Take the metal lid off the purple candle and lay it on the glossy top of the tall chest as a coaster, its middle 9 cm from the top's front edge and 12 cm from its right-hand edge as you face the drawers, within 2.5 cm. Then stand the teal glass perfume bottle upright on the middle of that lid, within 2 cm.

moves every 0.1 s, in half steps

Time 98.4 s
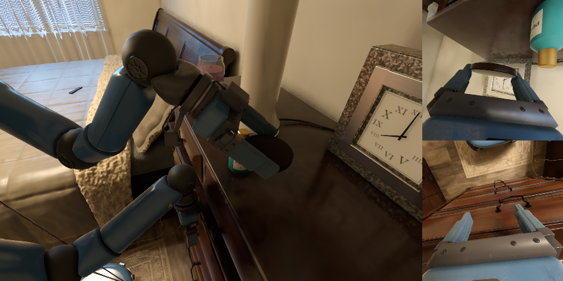C537 R480654342500600500465500594094e417621298 L523553318580558483521500598088e422577347

L553554435501514502500
L553560440501514502500
L552566445499512503500
L545566455499510503500
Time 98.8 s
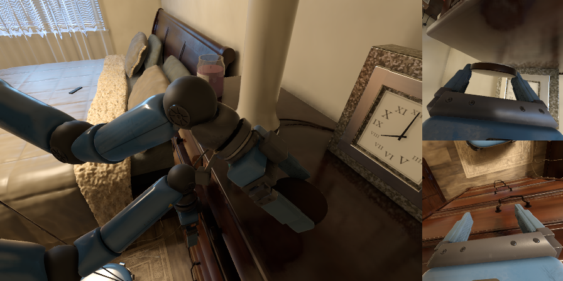C537 R480654342500600500465500594094e417621298 L537568303576560474532500595088e424570343

L534562465501508502500
L520552479500506500500
L509542492
L503528501
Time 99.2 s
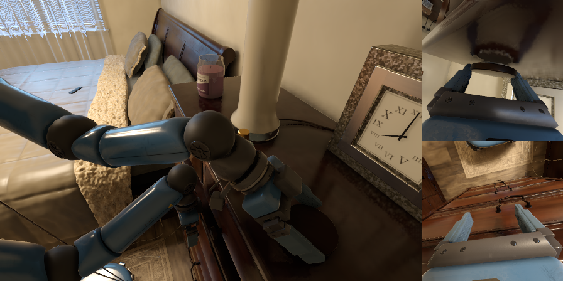C537 R480654342500600500465500594094e417621298 L541579298575560472535500594088e425565342

L499514503500500500510
hold
L497500499
L497500499
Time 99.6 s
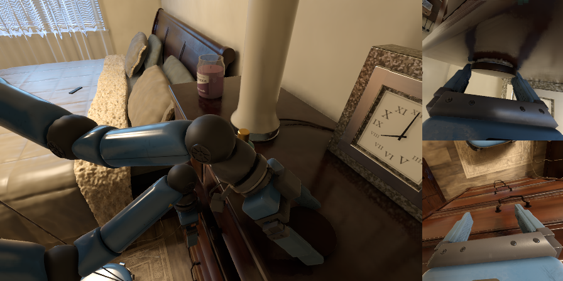C537 R480654342500600500465500594094e417621298 L541580298575560472535500594094e425565342

hold
hold
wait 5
L497500502
hold
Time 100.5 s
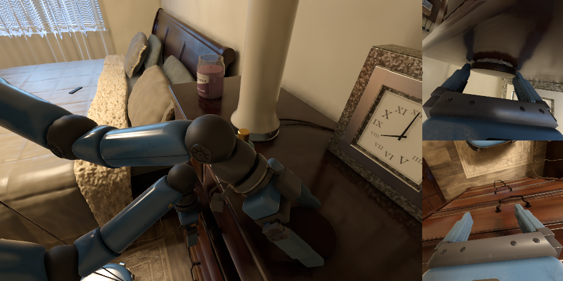C537 R480654342500600500465500594094e417621298 L541580299575560472535500594094e425565343

hold
hold
L485486503
L470468509
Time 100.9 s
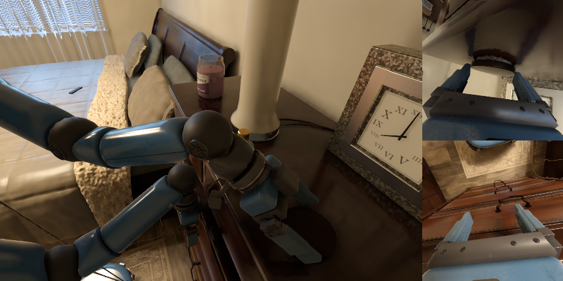C537 R480655342500600500465500594094e417621298 L540578299575560472535500594094e424567343

L454456517500498500500
L439450524500494500500
L424452530501492502500
L415458536501490502500
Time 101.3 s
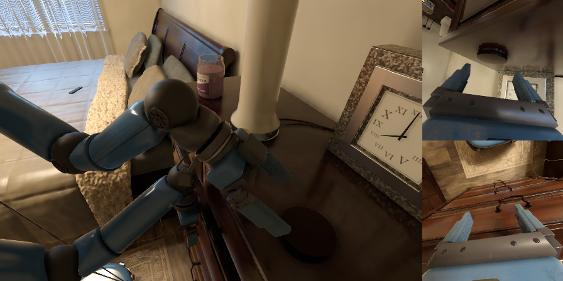C537 R480654342500600500465500594094e417621298 L526567305576561475531500595094e421577343

L413464542501488502500
L413470550501486502500
L418478558501486502500
L429486570501488502500
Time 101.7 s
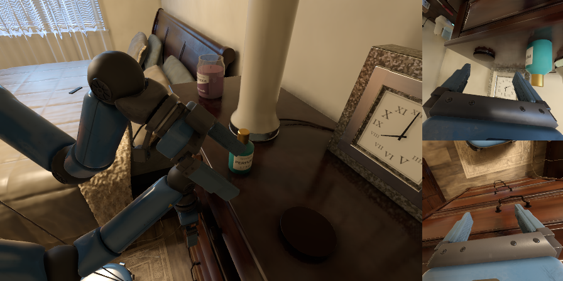C537 R480654342500600500465500594094e417621298 L508561317577561483522500598094e416587344

L449500585500492500500
L469512593500494500500
L489520590
L501522577500500500500
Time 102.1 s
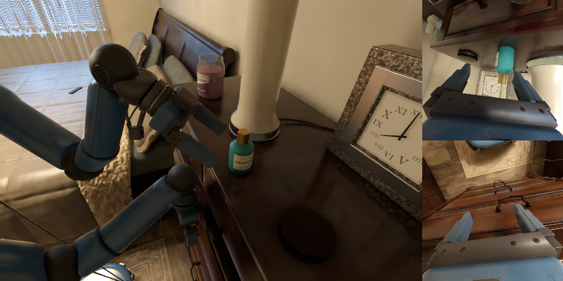C537 R480654342500600500465500594094e417621298 L502563336578561485518500598094e414595354

L507518556
L505512535501500497500
L501506516
hold
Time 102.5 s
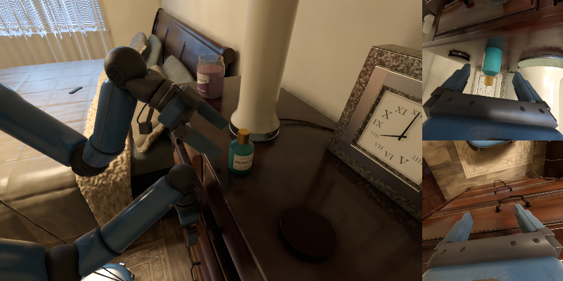C537 R480654342500600500465500594094e417621298 L504565343579560485519500598094e414597360

hold
hold
L515512497
L534526494500500500480
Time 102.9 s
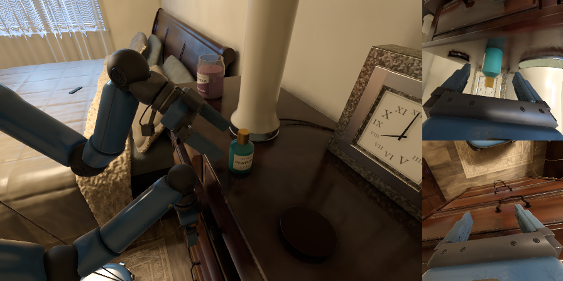C537 R480654342500600500465500594094e417621298 L506567342579560485519500598094e414597360

L548538489
L556542486
L549538486500500500500
L535528491
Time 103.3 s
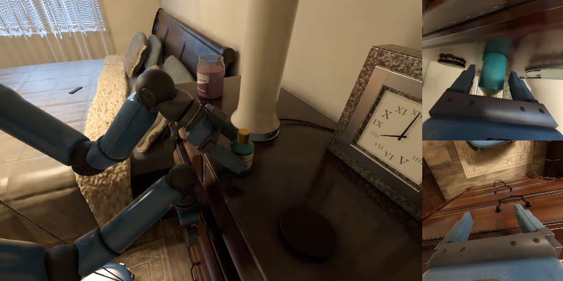C537 R481654342500600500465500594094e417621298 L518576339578561485519500598074e414596359

L517514496
hold
L496500501
L496500501500500500466
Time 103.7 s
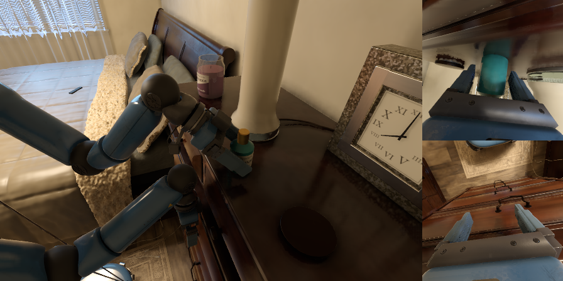C537 R480654342500600500465500594094e417621298 L519577339578560485519500598074e415596359

hold
hold
hold
hold
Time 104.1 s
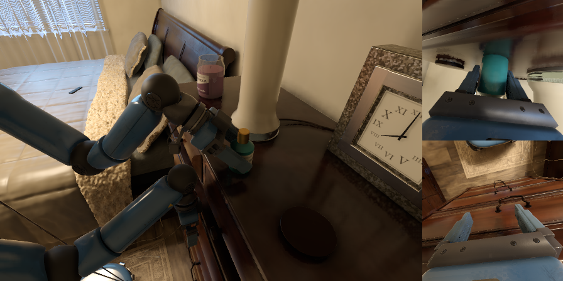C537 R480654342500600500465500594094e417621298 L519577339578560485519500598056e415596359

hold
hold
L497492499
L497480499
L497466499
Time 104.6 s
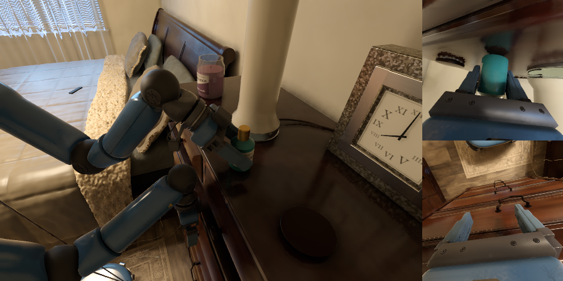C537 R480654342500600500465500594094e417621298 L519575339578560485519500598055e416594359

L497460499
L497472499
hold
hold
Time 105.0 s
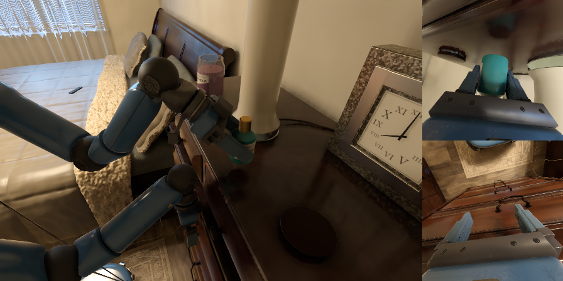C537 R480654342500600500465500594094e417621298 L519569339578561485519500598055e418591359

L505498482499502498500
L517496464499504498500
L529494444500506500500
L538494428500508500500
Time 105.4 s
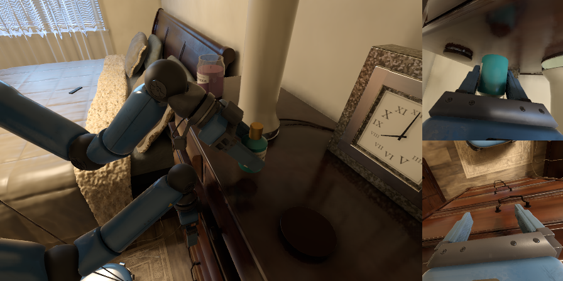C537 R480654342500600500465500594094e417621298 L525568330578560482522500597055e419587356

L543492418500510500500
L544492412500512500500
L546492411501512497500
L545494414501510497500
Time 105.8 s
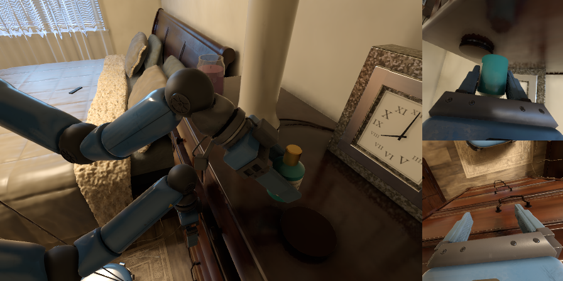C537 R480654342500600500465500594094e417621298 L536567311576560476530500595055e424574348

L541502421499510498500
L534510436499508498500
L518520459
L505526482500502500500
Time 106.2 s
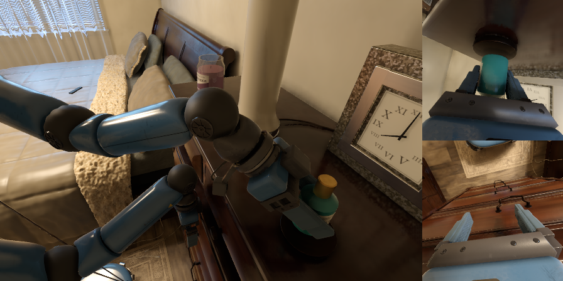C537 R480654341500600500465500594094e417621298 L542571299575560472535500594055e426559342

L499522496
L498512501
L497506502
L496502501
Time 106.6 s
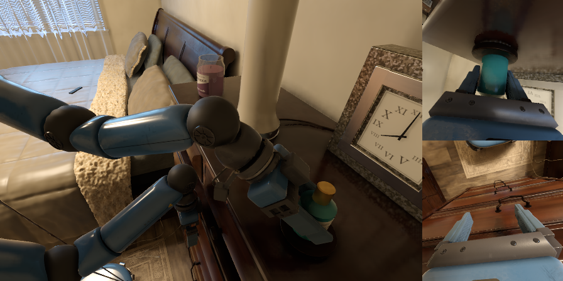C537 R480654342500600500465500594094e417621298 L543573299575560472535500594055e426560342

hold
hold
L497502499500500500530
hold
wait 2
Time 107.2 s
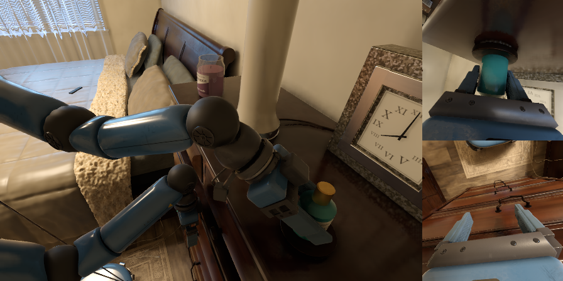C537 R480654342500600500465500594094e417621298 L542573299575560472535500594057e426560342

hold
hold
L496498501
L483490504
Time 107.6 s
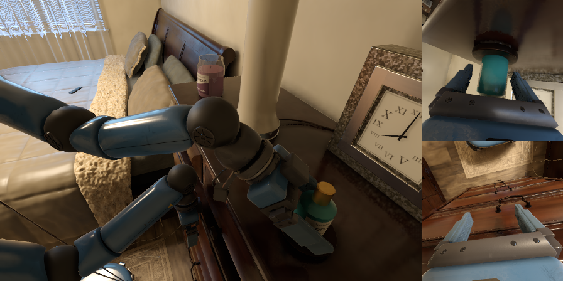C537 R480654342500600500465500594094e417621298 L542573299575560472535500594085e426560342

L471480510
L455472516
L441466521
L429464524
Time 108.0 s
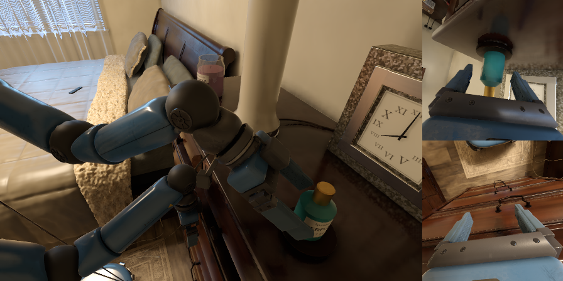C537 R480654342500600500465500594094e417621298 L534567302575560472535500594085e423571343

L423464528
L426468526
L434474523
L447480519
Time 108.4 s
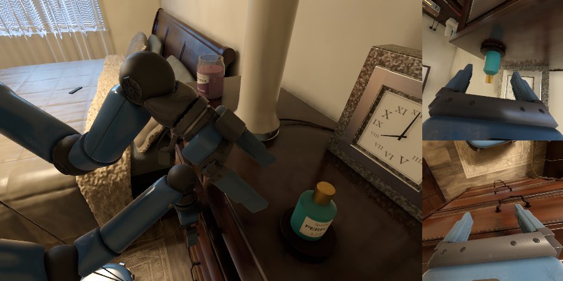C537 R480654342500600500465500594094e417621298 L518560308575560472535500594085e420581345

L461486514
L478494507
L491500501
hold
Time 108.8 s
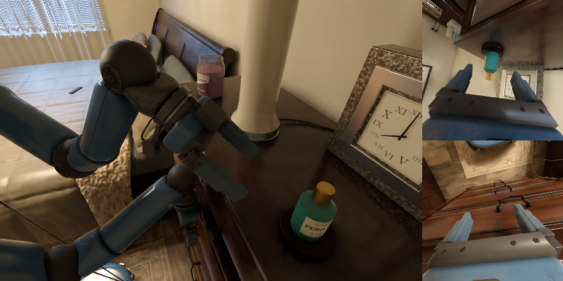C537 R480654342500600500465500594094e417621298 L513558310575560472535500594085e419583345

hold
hold
hold
hold
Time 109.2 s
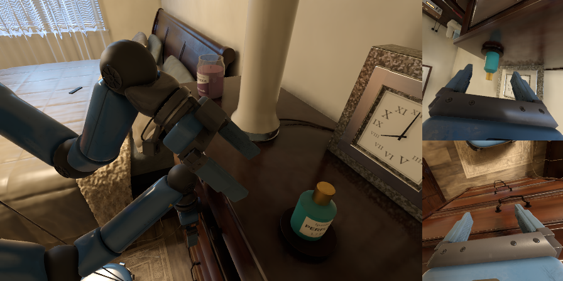C537 R480654342500600500465500594094e417621298 L513558310575560472535500594085e419583345

hold
hold
hold
hold
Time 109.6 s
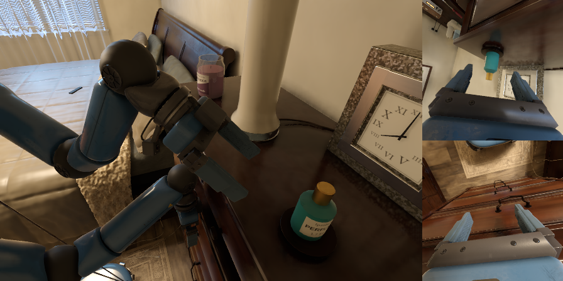C537 R480654342500600500465500594094e417621298 L513558310575560472535500594085e419583345

done
